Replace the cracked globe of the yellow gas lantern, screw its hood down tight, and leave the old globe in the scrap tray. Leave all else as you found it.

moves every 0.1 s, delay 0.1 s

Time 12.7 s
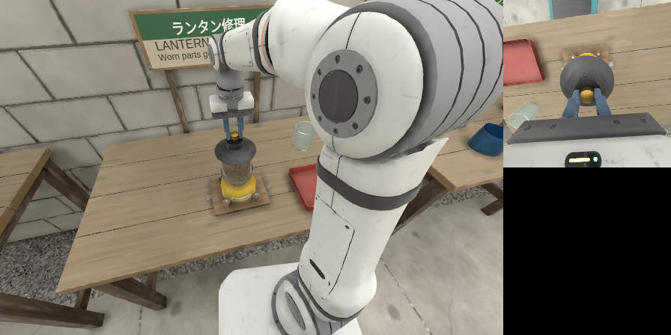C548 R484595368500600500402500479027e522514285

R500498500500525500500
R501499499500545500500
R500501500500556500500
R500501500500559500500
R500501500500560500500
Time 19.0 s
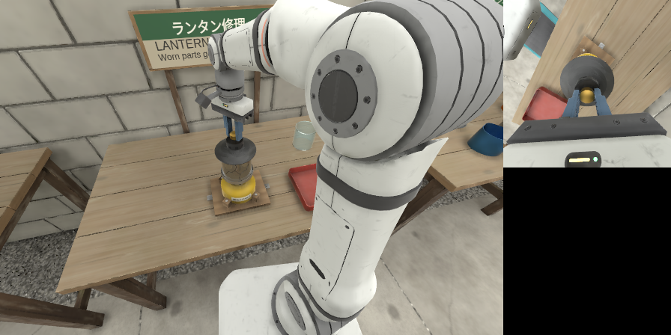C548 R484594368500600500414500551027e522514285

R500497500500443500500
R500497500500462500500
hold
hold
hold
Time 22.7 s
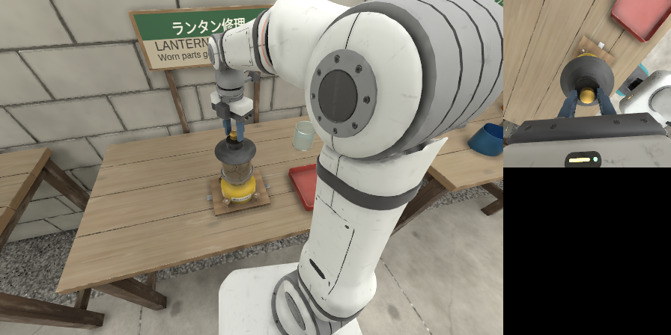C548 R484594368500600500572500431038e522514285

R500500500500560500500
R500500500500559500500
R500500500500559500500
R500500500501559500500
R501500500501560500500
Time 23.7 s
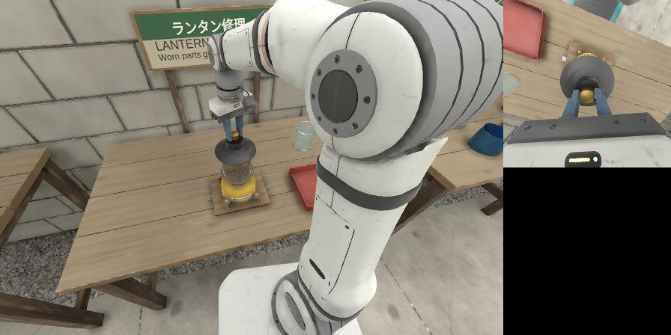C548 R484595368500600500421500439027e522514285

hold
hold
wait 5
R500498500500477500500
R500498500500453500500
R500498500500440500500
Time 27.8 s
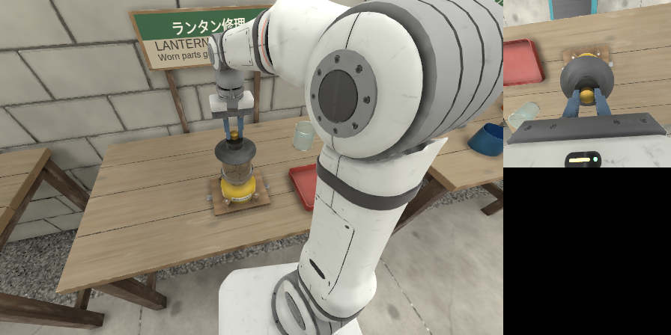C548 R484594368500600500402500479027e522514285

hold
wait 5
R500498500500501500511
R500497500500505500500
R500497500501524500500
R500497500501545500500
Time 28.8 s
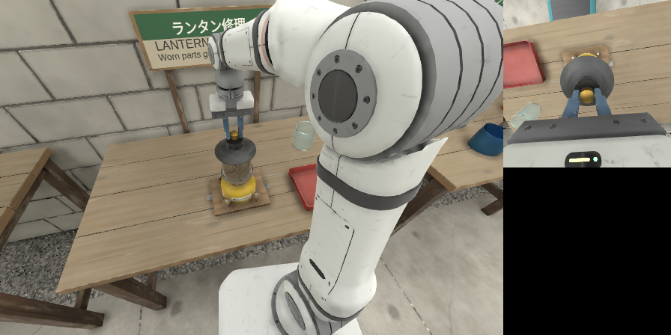C548 R484594368500600500401500484032e522514285

R501500499500557500500
R500500500500559500500
R500500500500559500500
R500500500500559500500
R500500500500559500500
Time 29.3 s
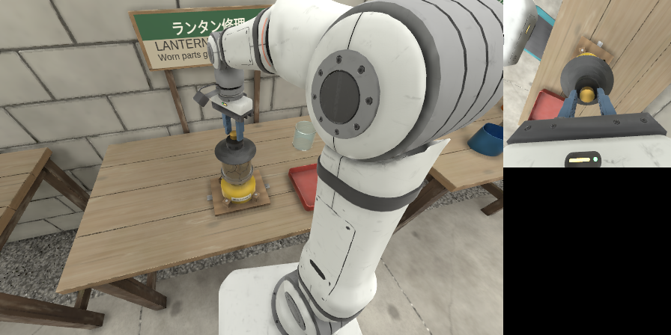C548 R484594368500600500439500579038e522514285

R500500500500559500500
R500500500500559500500
R500500500500560500500
R500500500500560500500
R500500499500559500500
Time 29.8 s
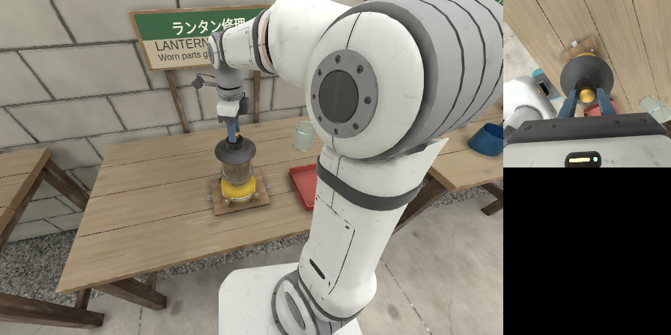C548 R484594368500600500527500596038e522514285

R500500499500559500500
R500500500500559500500
R500500500500559500500
R500500500501559500500
R500500500501559500500
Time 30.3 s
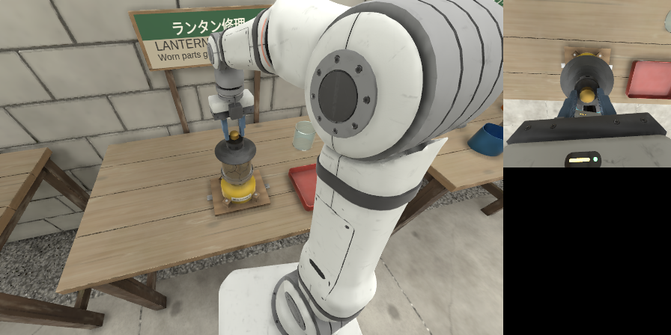C548 R484594368500600500596500527038e522514285

R500500500500559500500
R500500500500559501500
R500500500500559500500
R500499500500560500500
R500500500500556500462
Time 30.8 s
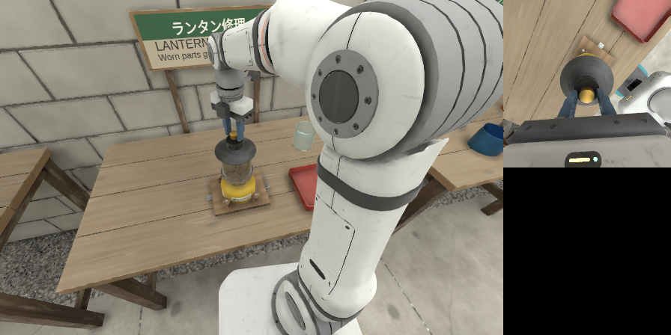C548 R484594368500600500566499425038e522514285

R501500500501540500500
R501500499501521500500
R500500500500508500500
R500500500
hold
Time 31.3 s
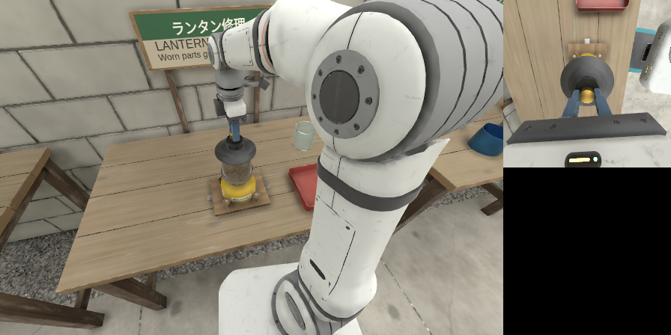C548 R484594368500600500532500405027e522514285

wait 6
R500501499
hold
hold
R500500499500477500500
R500500499500453500500
R500500499499440500500
R500500499499440500500
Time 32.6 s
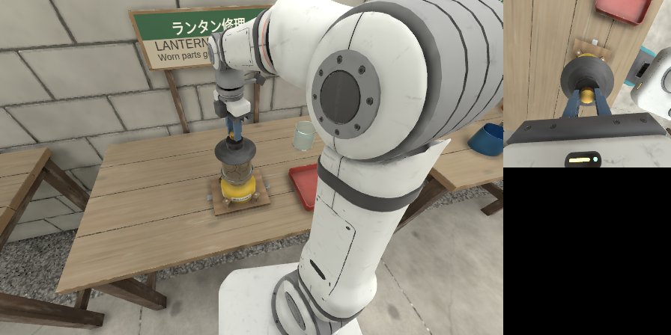C548 R484594368500600500574500433027e522514285

R500500499499440500500
R500499499500440500500
R500499499500439499500
R500499499500439499500
R501499499500440499500
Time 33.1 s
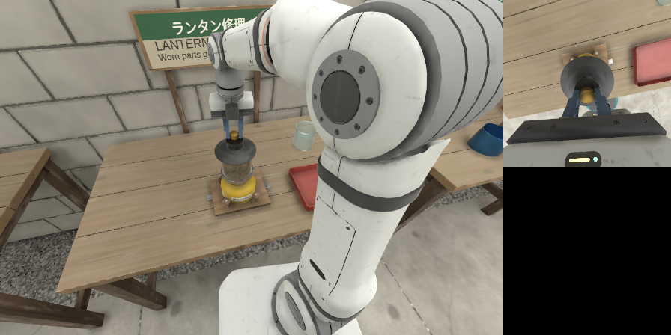C548 R484594368500600500595500531027e522514284

R501499499500440499500
R501498499500440499500
R501498499500439499500
R501498499500440499500
R501498499500440499500
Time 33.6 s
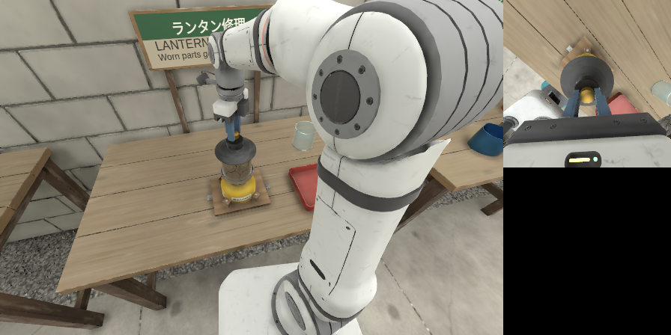C548 R484594368500600500521500598027e522514284

R501497499500440499500
R501497499500439500500
R501497500500439500500
R501497500500440500500
R501497500500440500500
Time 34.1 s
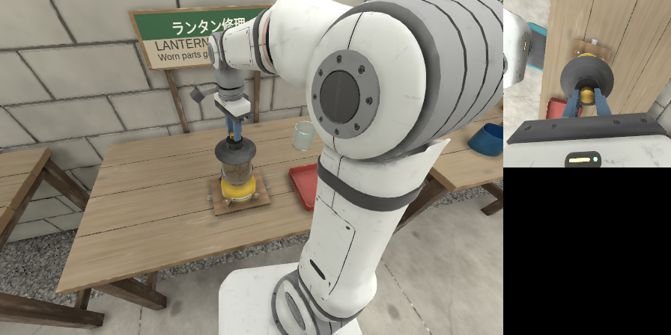C548 R484594368500600500426500567027e522514285

R501496500500440500500
R501496500500439500500
R501496500500443500500
R500499500500463500500
R500500500500485500500
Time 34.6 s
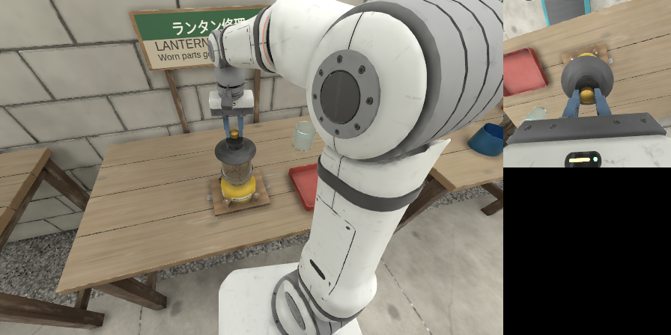C548 R484593368500600500401500484027e522514285

hold
hold
hold
R500491500
R500482500
R502474501
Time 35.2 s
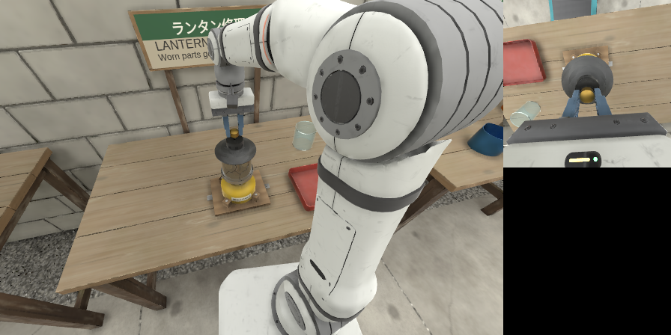C548 R484590368500600500402500479027e522514284

R505473503
R513478510500504500500
R522486518500509500500
R532494527500514500500
R538498533500517499500
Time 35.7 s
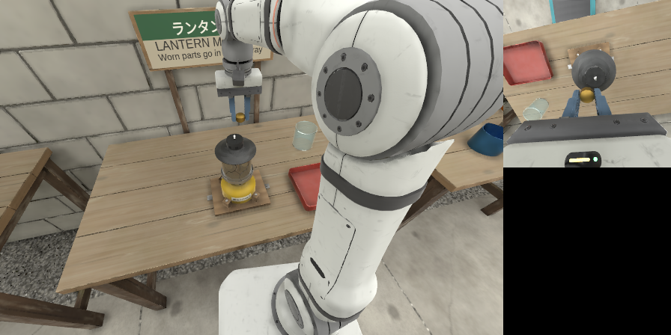C548 R490581373499600500401499486027e523514285

R541502535500519499500
R541505535500520499500
R539511533501520500500
R537519531501520500500
R532530527500520500500
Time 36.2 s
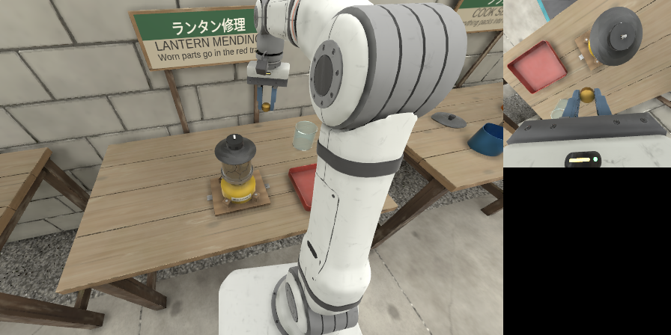C548 R512585391499600500403500523027e526518299

R526539523500520499500
R517547515500520499500
R510550509501519499500
R505553504501519500500
R502553502501520500500
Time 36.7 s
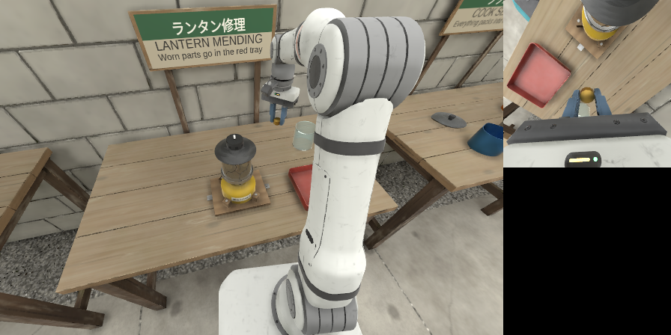C548 R521608399500600500416500555027e527522309

R500554500500520500500
R499553500500520500500
R500554500500519500500
R500553500500519500500
R500553500500520500500
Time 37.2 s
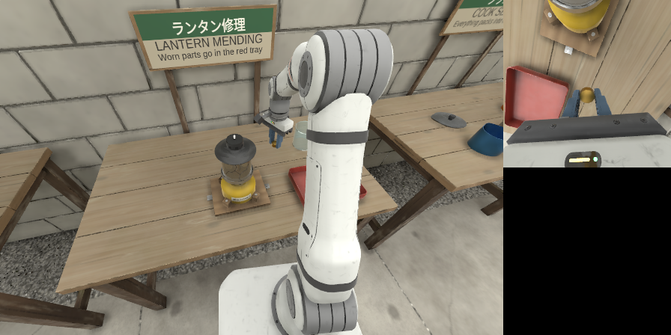C548 R521636399500600500440500580027e526527319

R500553501501520500500
R500553501501519500500
R500551500500518500500
R500541500500515500500
R500530500500511500500
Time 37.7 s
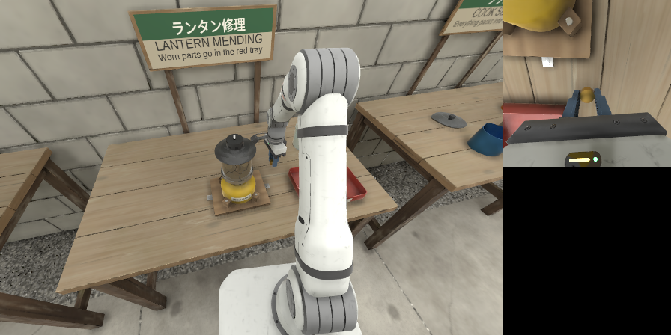C548 R521659399500600499467501594027e526535330

R500518500501506500500
R500512500
hold
hold
R500501499500500500515
hold
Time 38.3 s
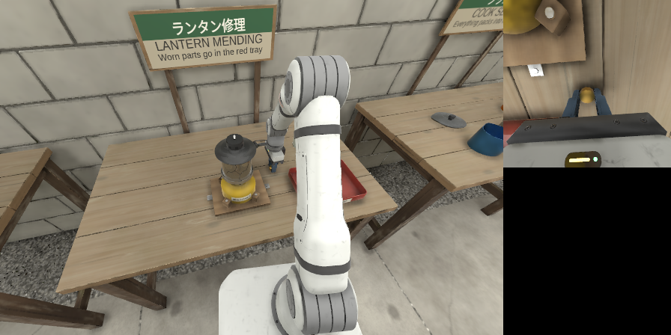C548 R521667399500600500474500597027e525539335

hold
R500501500
hold
hold
R500498500
R500490500500503500500
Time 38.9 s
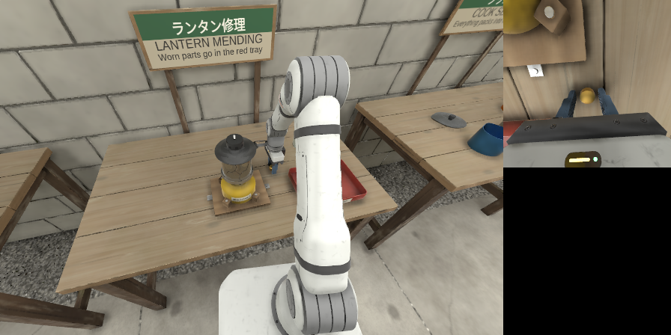C548 R521667399500600500474500597042e525539335

R500480500500507500500
R500465500500512500500
R500453500500516500500
R500446499500518500500
R500445499500519500500
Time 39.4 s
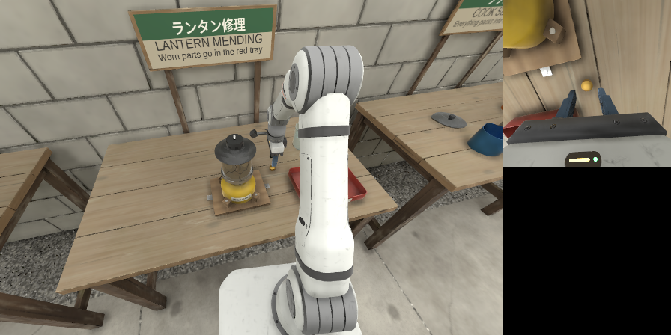C548 R521652399500600501492500600042e526533328

R500444499499519500500
R500444500499520500500
R500444499500520500500
R500445499500519500500
R500445499500519500500
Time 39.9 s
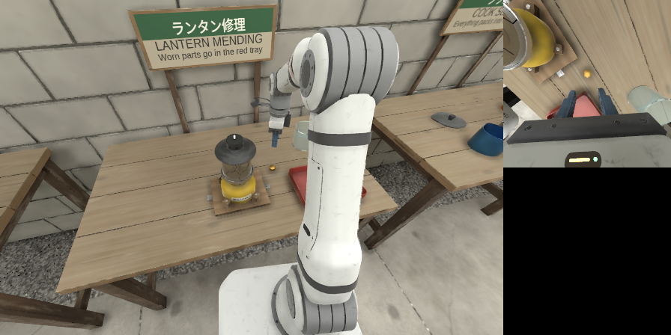C548 R521621399500600500529500596042e527524313

R499445499500519500500
R494446495500519500500
R488448489500519500528
R480455482500519500500
R473462476500519500500
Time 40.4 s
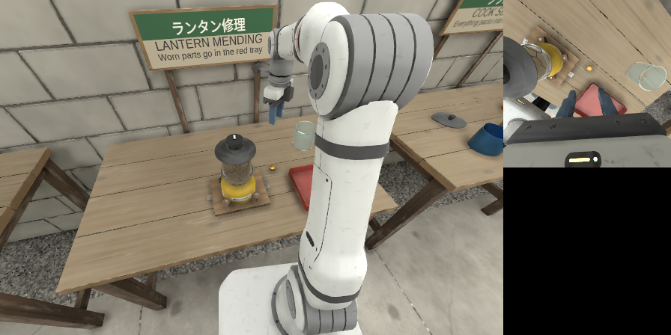C548 R517597396500600501556499583046e527520305

R465474470499519500500
R460484467499520501500
R458493465500520501500
R458498464500519500500
R458502464500519500500
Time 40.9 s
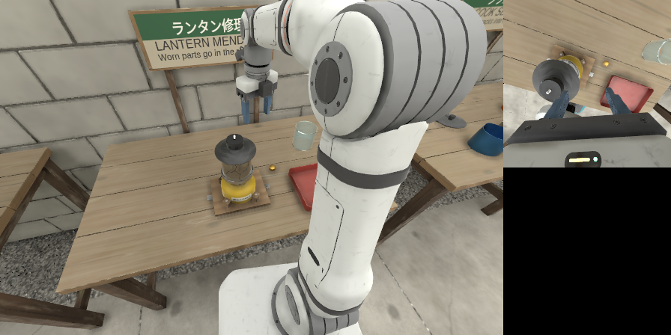C548 R499587380500600501581499559070e524516292

R460507467500517501500
R471521476500511501500
R483533485
R493532495499501500500
R498521498
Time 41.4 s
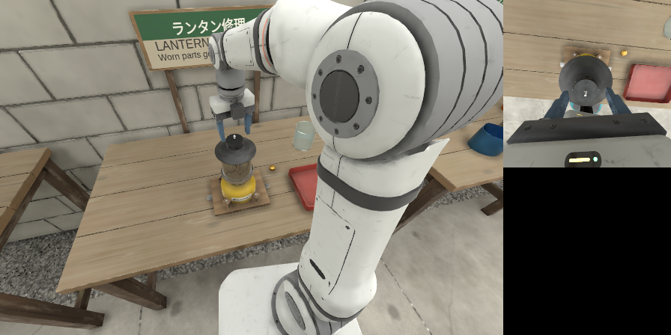C548 R484597368501600500591499542070e522514285

R500510500
hold
hold
R500499500500500500460
R500499500500500500460
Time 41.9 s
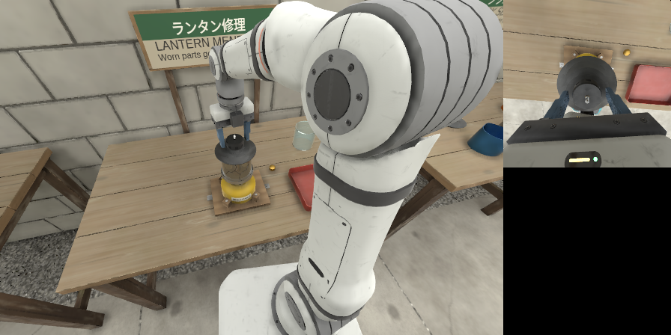C548 R484600368500600500591500542070e521515286

R500500500500500500460
R500500500500500500460
R500500500500500500460
R500500500500500500490
R500500500500500500490
R500500500500500500490
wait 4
R500490499
R500477499
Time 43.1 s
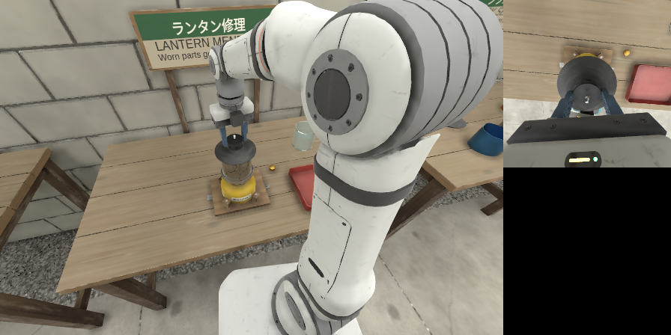C548 R484600368500600500591500542053e521515286

R499460499
R495450500
R480452500
R464462499
R449480498
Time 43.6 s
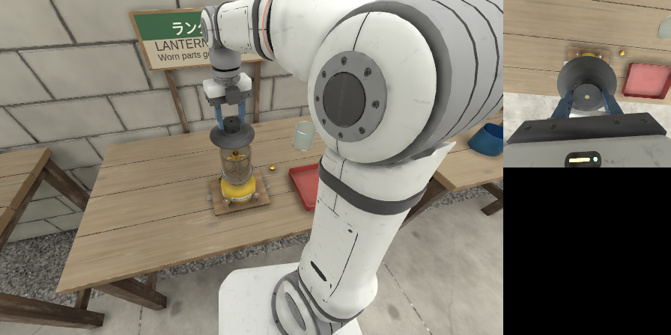C548 R479579368500600500591500542053e520515285

R442492498
R440500498500500501500
R439502498
R441507498
R443515499
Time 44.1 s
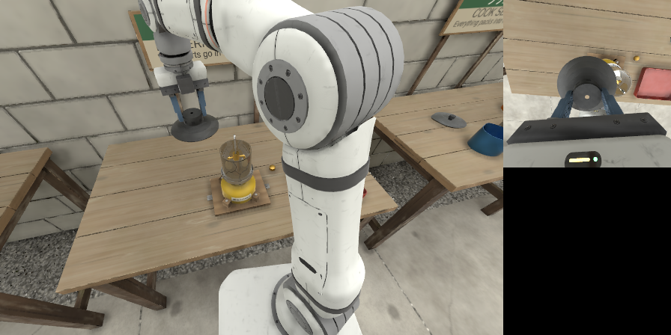C548 R453576367501600500591499542053e510518293

R452529499
R462542499
R477552499
R488558500
R496560500
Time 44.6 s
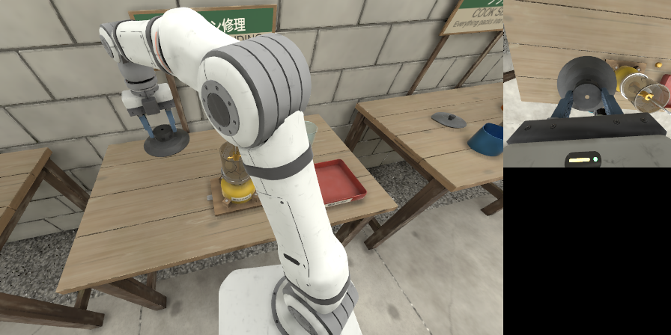C548 R431592366500600500591500542053e497524300

R499560500
R500560500
R500560501
R500559501
R500559500
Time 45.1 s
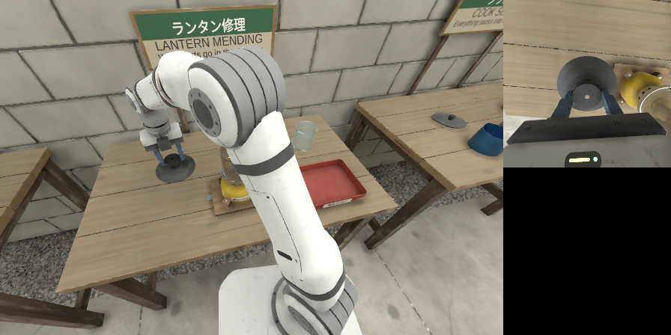C548 R430626366500600500591500542053e490530307

R500559500
R500557500
R500548500
R500536500
R500522500
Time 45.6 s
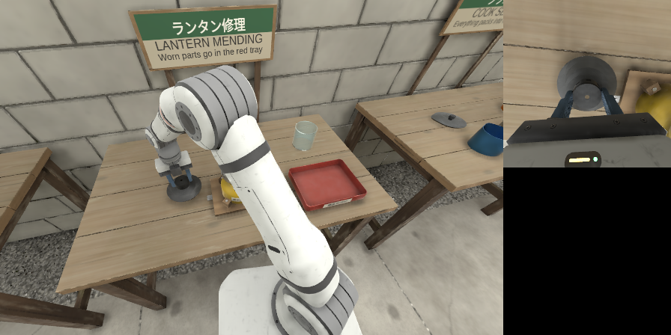C548 R430652366500600500591500542053e483537313

R500512500
R500505500
hold
hold
R500500500
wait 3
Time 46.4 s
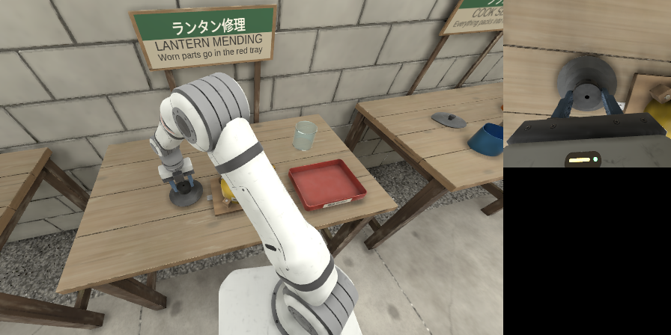C548 R430658366500600500591500542053e481540316

hold
hold
hold
hold
R500500500500500500517
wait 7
R500497500500500500540
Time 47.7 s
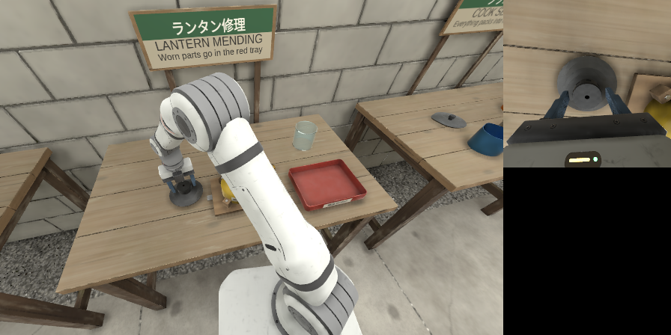C548 R430658366500600500591500542070e481540316

R500489500
R500476499
R501460499
R501447499
R501440500
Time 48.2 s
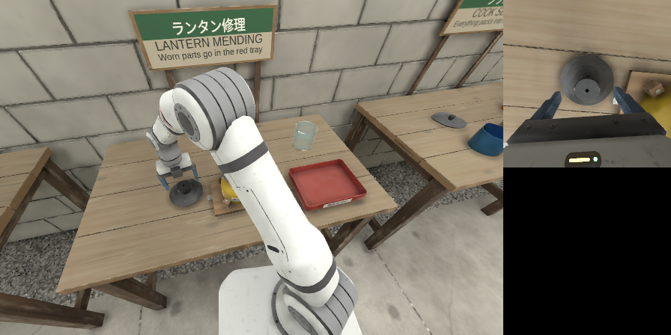C548 R430647366500600500591500542109e486534311

R500439499
R500439500
R500439500
R501439500
R503439499
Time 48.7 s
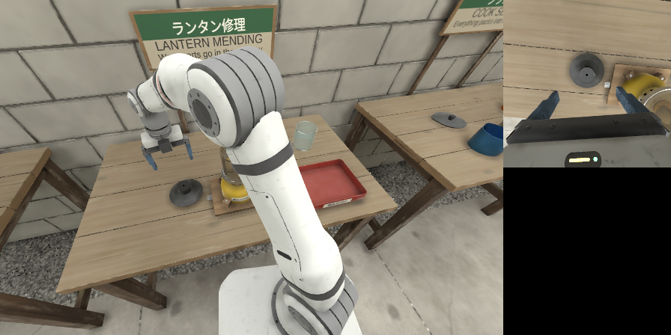C548 R430619366500600500591500542110e492528305

R511441500
R521445500
R535455501
R546467501
R555482502
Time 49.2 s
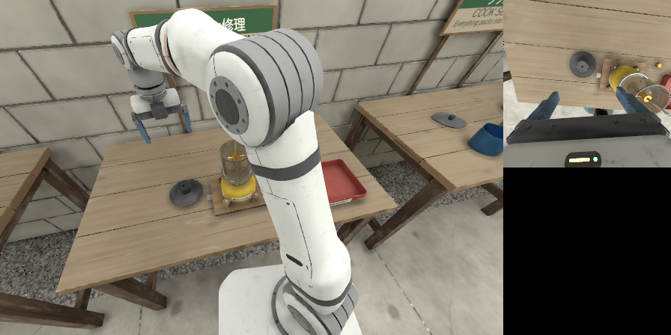C548 R440589367500600500591500542110e504520297

R560492502
R561498502
R561501501
R559507502
R554515502
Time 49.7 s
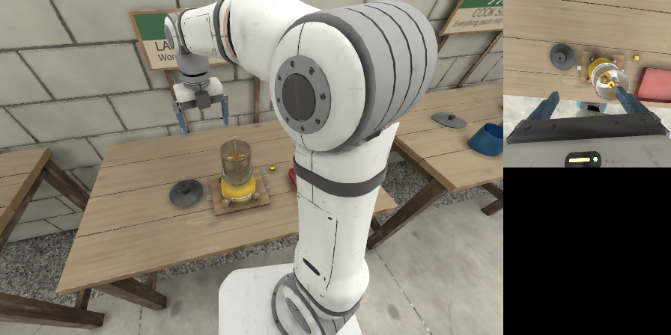C548 R470586367499600500591500542110e519515287

R538530502
R522541501
R508537501
R502524500
R500510499
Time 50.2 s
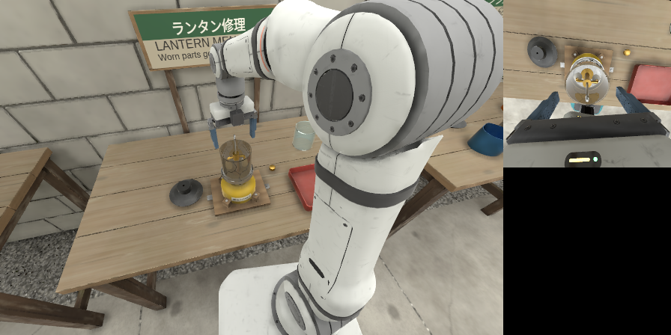C548 R484601368500600500591500542110e521515286

hold
hold
R500500500
R500505500
R500512499
R500517499
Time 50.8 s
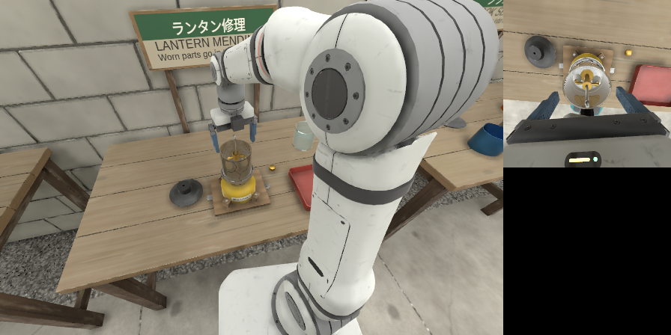C548 R484603368500600500591500542110e521515287

R499517500
R500515500
R500511500
R500506500
hold
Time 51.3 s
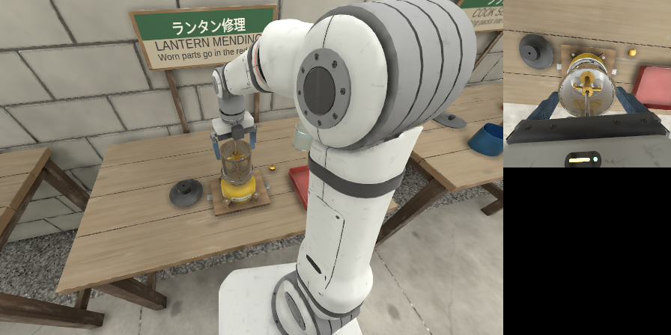C548 R484611367500600500591500542110e520515289

hold
R500500500500500500460
R500500500500500500460
R500500500500500500460
R500500500500500500490
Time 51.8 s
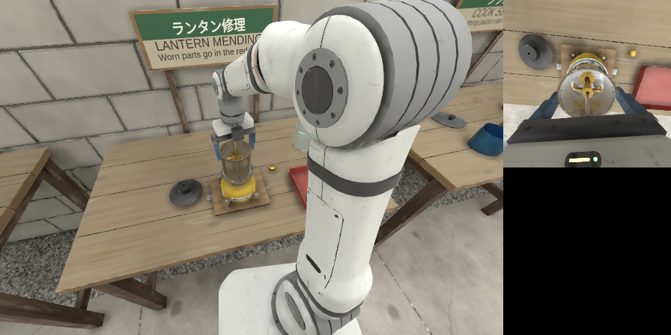C548 R484612368500600500591500542104e520515289

R500500500500500500490
R500500500500500500490
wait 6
R500490500
R500478500
R500461500
R501449499
R500441499
